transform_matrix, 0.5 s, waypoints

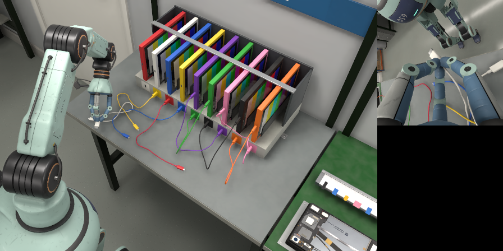R 327 183 87, -65 -39 -65, 53 39 -75, 0, tips 0 -7 147, 8 3 148, -8 4 148. Base. Camera -179 -655 1205, 48 38 -79, 61 -79 -1
matrix: -0.546 0.529 -0.650 0.327 0.837 0.389 -0.386 0.183 0.049 -0.755 -0.654 0.087; gripper: 0.000; thumb: 0.000 -0.007 0.147; index: 0.008 0.003 0.148; middle: -0.008 0.004 0.148
base: 0.000 0.000 0.000

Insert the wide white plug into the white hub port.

matrix: -0.787 0.343 -0.513 0.344 0.612 0.542 -0.576 0.172 0.081 -0.767 -0.636 0.098; thumb: 0.000 0.000 0.144; index: -0.003 -0.001 0.142; middle: 0.002 -0.001 0.143
